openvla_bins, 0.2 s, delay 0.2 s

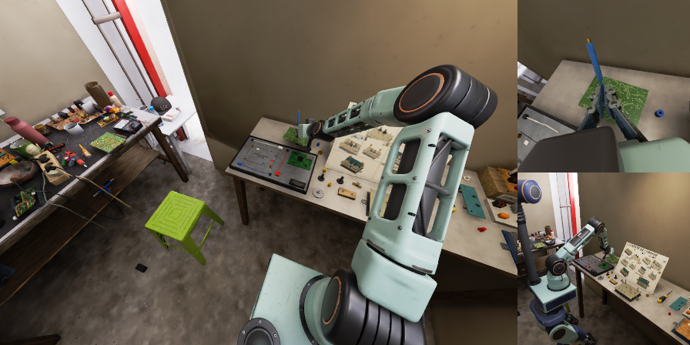R 210 -219 896, -11 -25 96, 99 -10 9, 3. Base. Camera 1462, 0 -60 -80

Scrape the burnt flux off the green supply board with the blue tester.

129 140 125 128 128 128 0 128 128 128
